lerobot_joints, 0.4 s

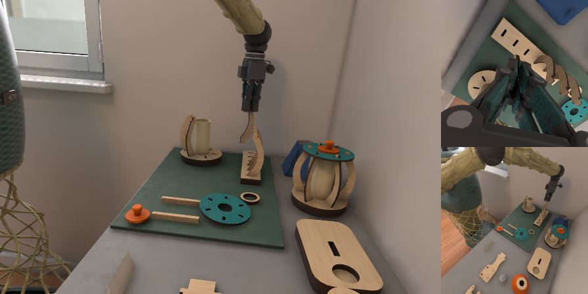R joints 119 -7 51 66 -43 -69 43, 820 225 216, 0 -1 -100, 19 -98 1, 5. Torso joints 601. Camera 623 -708 389, 11 94 -32, 99 -9 7
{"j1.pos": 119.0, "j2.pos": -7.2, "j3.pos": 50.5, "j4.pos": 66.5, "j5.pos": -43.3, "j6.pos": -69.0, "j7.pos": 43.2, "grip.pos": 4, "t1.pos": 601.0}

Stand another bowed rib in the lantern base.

{"j1.pos": 117.8, "j2.pos": -7.2, "j3.pos": 59.1, "j4.pos": 73.2, "j5.pos": -51.1, "j6.pos": -70.0, "j7.pos": 8.8, "grip.pos": 0, "t1.pos": 600.9}
